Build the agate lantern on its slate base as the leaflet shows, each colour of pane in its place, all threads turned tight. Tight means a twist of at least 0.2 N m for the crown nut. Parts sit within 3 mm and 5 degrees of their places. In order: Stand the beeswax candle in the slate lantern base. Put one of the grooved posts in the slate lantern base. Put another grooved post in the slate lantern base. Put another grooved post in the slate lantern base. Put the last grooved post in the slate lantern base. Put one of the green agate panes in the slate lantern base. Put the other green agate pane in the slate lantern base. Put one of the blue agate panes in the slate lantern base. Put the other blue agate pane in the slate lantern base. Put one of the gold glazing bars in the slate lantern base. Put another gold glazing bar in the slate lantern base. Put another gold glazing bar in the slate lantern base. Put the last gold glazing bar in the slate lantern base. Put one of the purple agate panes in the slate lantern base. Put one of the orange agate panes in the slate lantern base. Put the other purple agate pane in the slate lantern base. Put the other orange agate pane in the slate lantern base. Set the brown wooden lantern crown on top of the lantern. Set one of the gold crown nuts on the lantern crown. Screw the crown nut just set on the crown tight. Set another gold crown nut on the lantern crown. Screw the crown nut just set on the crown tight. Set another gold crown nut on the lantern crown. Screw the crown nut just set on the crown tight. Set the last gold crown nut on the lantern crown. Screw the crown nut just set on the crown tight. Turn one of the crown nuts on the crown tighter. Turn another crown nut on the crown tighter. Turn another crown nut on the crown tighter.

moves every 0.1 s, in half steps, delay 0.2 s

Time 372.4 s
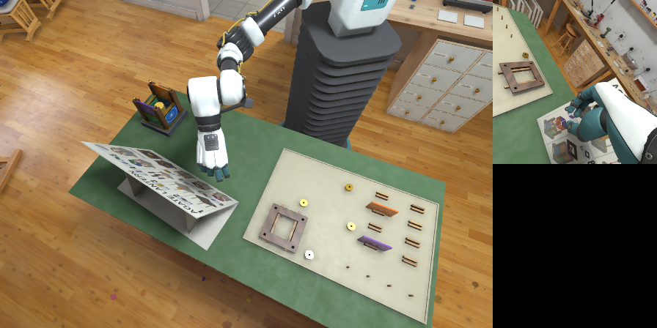C562 R482654322499600495515496401012t515533624i524561625m506560625r490540566l479539560e488629424

B502503581
B502503578
B502503575
B502503572
B502503569
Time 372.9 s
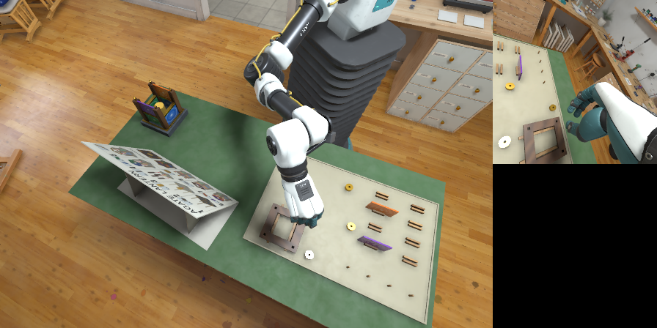C562 R536654293501600496545496411012t515533624i524561625m506560625r490540566l479539560e511629393

B502503563
B502502558
B501502552
B501502545
B501501539
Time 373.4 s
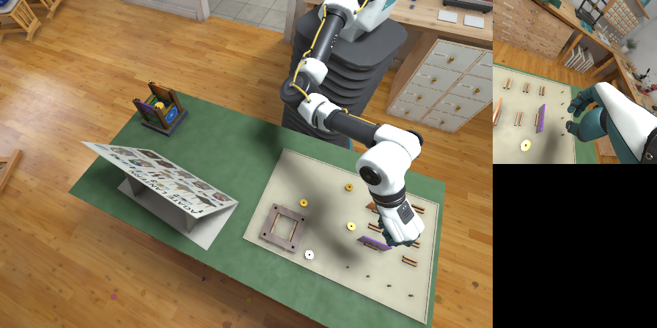C562 R585654283502600496566496425012t515533624i524561625m506560625r490540566l479539560e536629373

B501501531
B501501523
B501501517
B500500509
hold
